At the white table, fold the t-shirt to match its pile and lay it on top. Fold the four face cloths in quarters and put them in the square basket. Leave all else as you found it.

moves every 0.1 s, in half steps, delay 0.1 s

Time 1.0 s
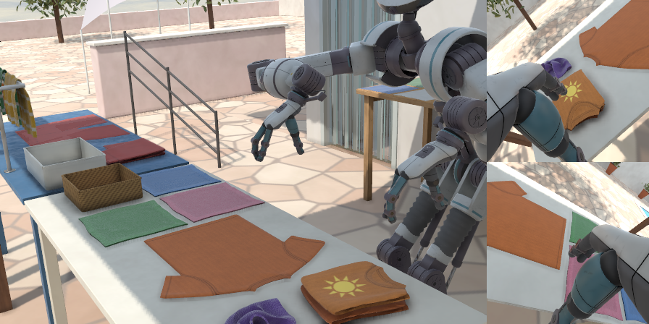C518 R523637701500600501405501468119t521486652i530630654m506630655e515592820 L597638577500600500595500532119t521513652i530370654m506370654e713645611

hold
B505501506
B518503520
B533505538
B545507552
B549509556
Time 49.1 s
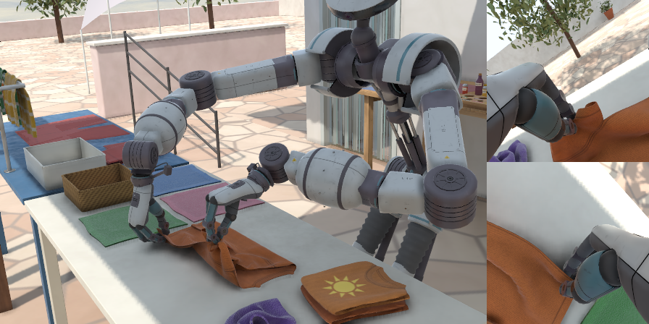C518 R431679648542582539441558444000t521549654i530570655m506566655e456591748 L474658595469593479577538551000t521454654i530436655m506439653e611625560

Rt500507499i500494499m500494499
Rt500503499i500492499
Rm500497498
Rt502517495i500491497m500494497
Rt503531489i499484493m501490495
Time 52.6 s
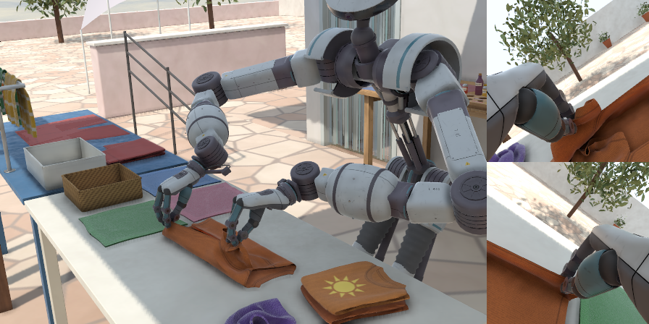C518 R436674659470593478425463445000t520552654i530566655m503562655e465603797 L487665603450583474574556537000t521454654i530436655m506439653e630631562

R518516516480504526500e521542524 L528528516496508510500
R519516514482504525500 L528530514496506510500
R518520512484502524500 L526532515495506509500e531508507
R515518511485502521500 L522528512495506509500e526504506
R514520512487502521500 L520528511497506508500
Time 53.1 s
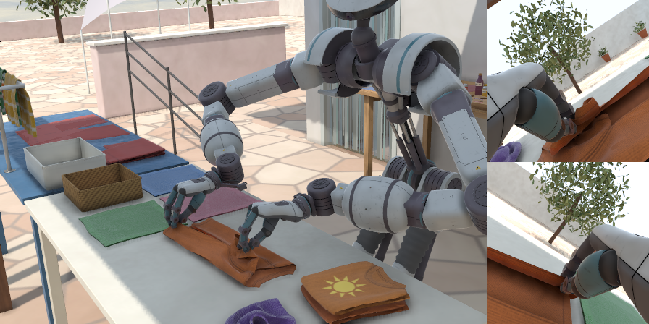C518 R441677662450579465435439455000t520551654i529566655m503562655e471613802 L494672607441576474570565530000t521454654i530436655m506439653e640633564

R511520511490502517500 L520528511499506507500
R510516509491502515500 L515522509499506507500
L509512505
R501506502 L503504501
hold
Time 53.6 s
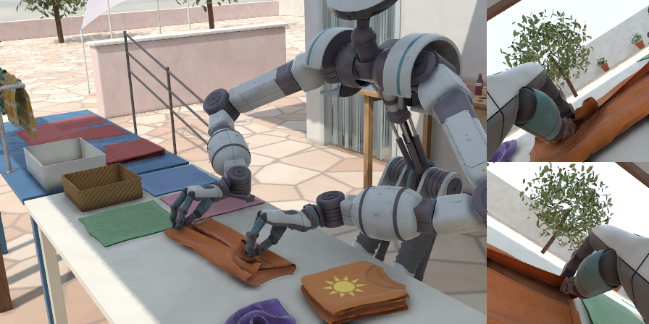C518 R443679663442571460441430460000t520551654i529565655m503562655e473619803 L497676609436573475568568527000t521454654i530436655m506439653e644635565

hold
R498500501499500503500
hold
R500502500500500500500
hold
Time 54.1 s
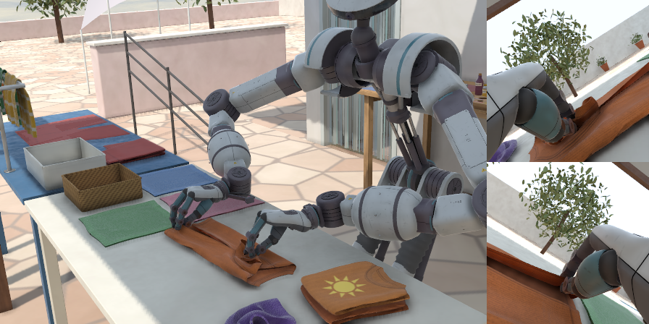C518 R443680663442571460442430460000t520551654i529565655m503562655e473619803 L497677609436573475568568527000t521454654i530436655m506439653e644635565

hold
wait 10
R500498500 L497494497499498498500
R497498499 L491488495
R497498499 L486484493501498497500
L485484489502498495500
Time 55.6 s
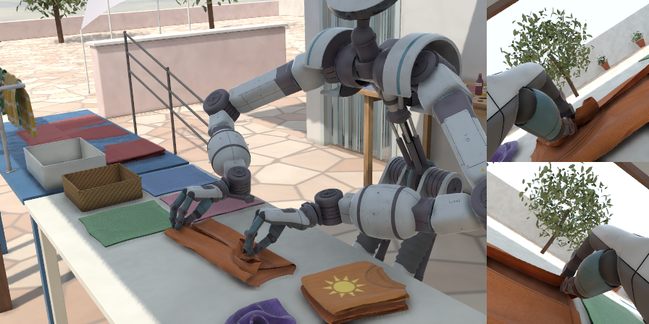C518 R442679663442571460442430460000t520551654i529565655m503562655e473619803 L495675608438574475569567528000t521454654i530436655m506439653e642635565

R497498499 L482482488502496495500
R497496499 L481480486502496495500
R497496499 L477478486502496495500e474488489
R497496497499500498500 L474476485502496495500
R495496498501500497500 L472476484503496492500
